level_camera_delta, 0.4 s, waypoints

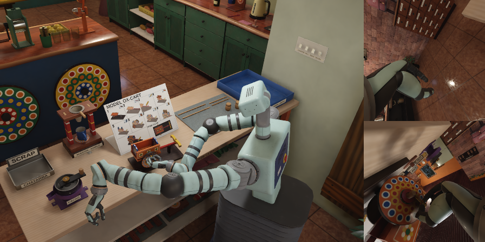R -119 1182 1258, -51 -6 86, -85 -11 -52, 1, tips 15 29 90, 16 48 91, 5 37 54. L -282 1093 781, 35 92 -19, 60 -7 79, 9, tips 12 -24 104, 13 -55 105, 6 -37 62. Base. Camera 2088, 2 60 80, 100 -4 0

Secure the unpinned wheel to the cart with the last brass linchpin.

R501500503500500500499t500503499i500497499m500500501 L500500500500500500501t500499499i500500500m500500500 B500500500
